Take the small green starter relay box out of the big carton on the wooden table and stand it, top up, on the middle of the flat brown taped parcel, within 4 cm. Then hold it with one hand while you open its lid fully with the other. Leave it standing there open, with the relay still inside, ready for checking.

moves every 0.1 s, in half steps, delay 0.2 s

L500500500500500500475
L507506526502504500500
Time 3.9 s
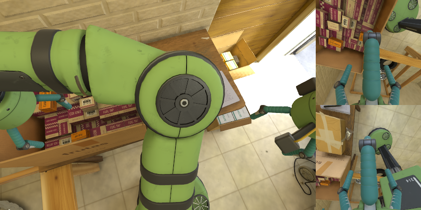C570 R574589267500600500590500456102e624549221 L437589271500600500590500456102e507540267

L517516567504508501500
L526524603504514503500
L530528622504516503500
L532530625505516503500
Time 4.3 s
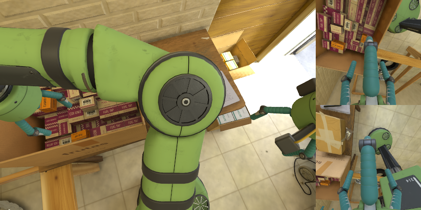C570 R574588267500600500590500456102e624549221 L439591280499600502588501452077e509542269

L532530625506516501500
L532528623508516502500e503528517
L530528622508516502500e495526515
L531534620507516504500
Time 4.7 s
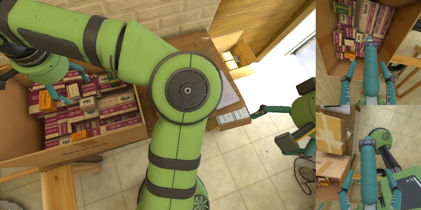C570 R574589267500600500590500456102e624549221 L444595299498600504583503445077e510547272

L529542618507518504500
L527560611507516504500
L521578598506514501500
L513596578506508501500
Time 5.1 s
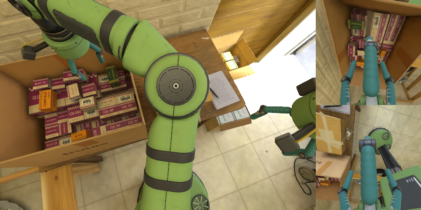C570 R574589267500600500590501456102e624549221 L450602320497600507577507437077e509553276

L507610556504504501500
L502620539
L499626524
L495628515
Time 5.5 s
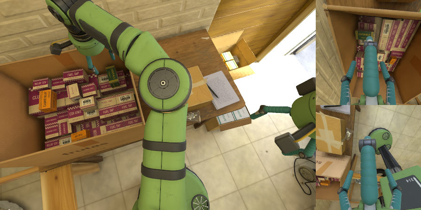C570 R574589267500600500590501456102e624549221 L453619333497600509574509433077e506563280

L494628511
L495602507
L497560505
L500520502
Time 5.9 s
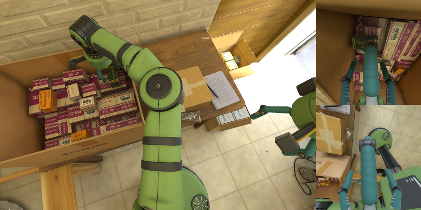C570 R574589267500600500590501456102e624549221 L452641336497599510574509433077e505575283

hold
hold
hold
hold
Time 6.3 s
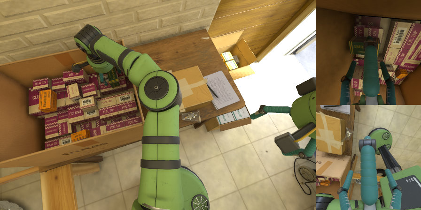C570 R574589267500600500590500456102e624549221 L452646336497599510574509433077e505579283

L496516507
L494532511
L493550513
L494558509
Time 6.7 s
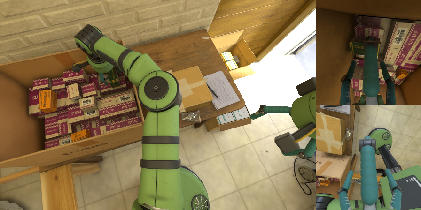C570 R574589267500600500590500456102e624549221 L452648337497599510574509433077e503581284

L497552505
L499538504
L500520502
hold
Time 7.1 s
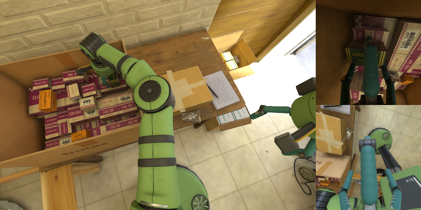C570 R574589267500600500590500456102e624549221 L451656338497599510574509433077e501585284

hold
L500500500500502500486
hold
hold
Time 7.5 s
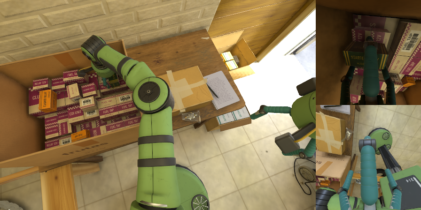C570 R574589267500600500590500456102e624549221 L451658338497599510574509433077e501587284

hold
L500500500500500500493
hold
L500498500
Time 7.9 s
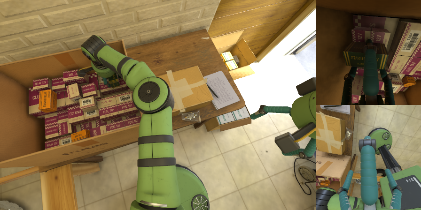C570 R574589267500600500590500456102e624549221 L451658339497599510573509433060e501587284

L500490500500500500497
L500480500
L500464500500500500496
L500454500500500500509
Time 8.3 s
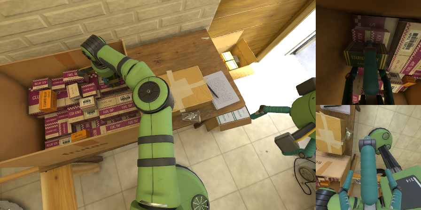C570 R574589267500600500590500456102e624549221 L451657339497599510573509433056e501587284

L500462500
hold
hold
hold
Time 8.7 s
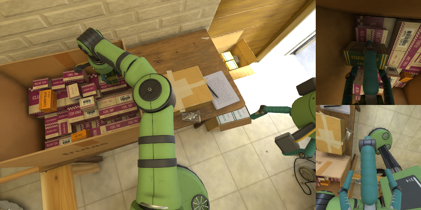C570 R574589267500600500590500456102e624549221 L451650339497599510573509433056e501583284

hold
hold
hold
Le496488499
Le488468498
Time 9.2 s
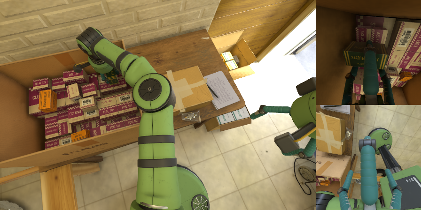C570 R574589267500600500590500456102e624549221 L451650339497599510573509433056e501583284

Le480454496
Le477450493
Le473452493
L500498498e471456492
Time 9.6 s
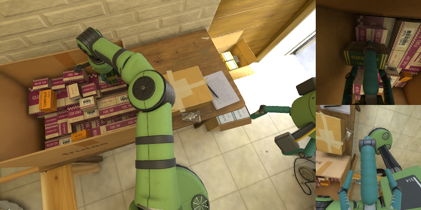C570 R574589267500600500590500456102e624549221 L451651339497599510573509433056e499576283

Le467458489
R500502500500500500463 L500498500e464462489
R501514504509504506500 L502470498e478454485
R505534513522508515500 L503430495e493440482
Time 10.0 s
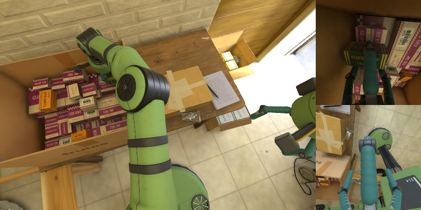C570 R574589267500600500590500456101e624549221 L451651338497599510573509433056e495571282

R509550518532510523500 L504396489
R512558521535510527500 L507380485
R508556522537510530500 L507378485
R503556525537510530500 L507382485
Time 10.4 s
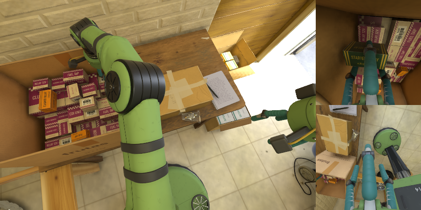C570 R574595270492599513587514453065e631551219 L451639338497599510573509433056e492561279

R498554528537508530500 L517388487
R498554528537506530500 L534392484
R498552528536502532500 L558406483500498500500
R496550528536500534500 L583424482500494500500e562450468
